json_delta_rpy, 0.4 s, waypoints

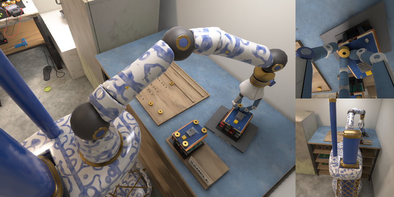R 622 -199 958, -1 1 -100, -74 -68 0, 20, tips 0 -23 146, 4 15 143, -14 6 145. Base. Camera 16 -317 1597, 38 48 -79, 79 -61 2

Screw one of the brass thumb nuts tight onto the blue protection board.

{"arm": {"position": {"x": 1.5, "y": 0.1, "z": -0.2}, "rotation": {"roll": 0.0, "pitch": -0.3, "yaw": 51.9}, "grip": 0.12, "thumb": {"thumb_x": 0.0, "thumb_y": 0.9, "thumb_z": 0.0}, "index": {"index_x": 4.8, "index_y": -2.4, "index_z": 0.4}, "middle": {"middle_x": 2.9, "middle_y": -0.1, "middle_z": -2.3}}}
